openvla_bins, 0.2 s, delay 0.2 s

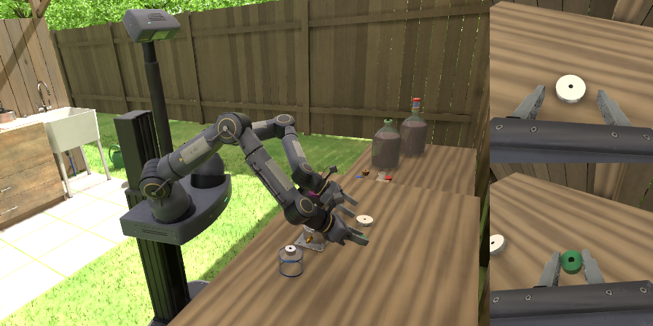R 351 227 1011, 88 40 25, 10 36 -93, 31. L 402 169 1243, 82 56 -13, -39 38 -84, 78. Base. Camera 1560, -8 -92 -37

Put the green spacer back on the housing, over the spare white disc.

105 101 147 127 116 124 62 128 128 128 128 128 128 180 128 128 128
